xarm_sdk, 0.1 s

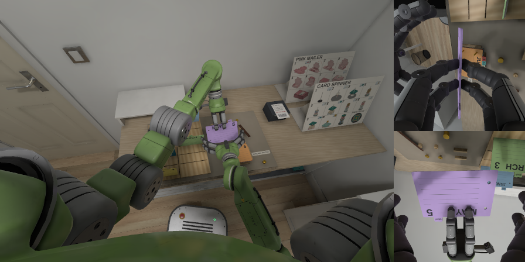R 455 -77 219, 86 12 -50, -22 96 -15, 126, tips 18 -91 135, 18 91 136, -18 90 136, -18 -91 136. L 507 -62 229, -46 -24 -85, 86 12 -50, 0, tips 18 6 145, 18 -6 145, -18 -5 146, -18 7 146. Base. Camera 100 6 854, 51 5 -86, 10 -99 0
right.set_servo_cartesian([454.7, -76.6, 218.9, -163.3, 58.2, -152.6])
right.set_gripper_position(850)
right.move_thumb(18.5, -90.8, 135.2)
right.move_index(18.4, 90.7, 135.5)
right.move_middle(-18.4, 90.5, 135.8)
right.move_ring(-18.4, -90.7, 135.7)
left.set_servo_cartesian([507.3, -62.4, 228.8, -149.6, 8.8, 102.9])
left.set_gripper_position(0)
left.move_thumb(18.4, 6.4, 145.5)
left.move_index(18.4, -5.6, 145.5)
left.move_middle(-18.4, -5.5, 145.7)
left.move_ring(-18.4, 6.6, 145.6)
base.move(0.0, 0.0, 0.0)

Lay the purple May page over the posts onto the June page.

right.set_servo_cartesian([457.4, -77.1, 217.5, -163.4, 58.2, -152.7])
right.move_thumb(18.5, -90.4, 135.2)
right.move_index(18.4, 90.8, 135.3)
right.move_middle(-18.4, 90.5, 135.5)
right.move_ring(-18.4, -90.7, 135.6)
left.set_servo_cartesian([507.6, -62.4, 228.8, -149.6, 8.8, 102.9])
left.set_gripper_position(3)
left.move_thumb(18.4, -14.2, 133.3)
left.move_index(18.4, 24.2, 125.7)
left.move_middle(-18.4, 25.2, 125.8)
left.move_ring(-18.4, -24.0, 125.8)
base.move(0.1, 0.2, 0.0)
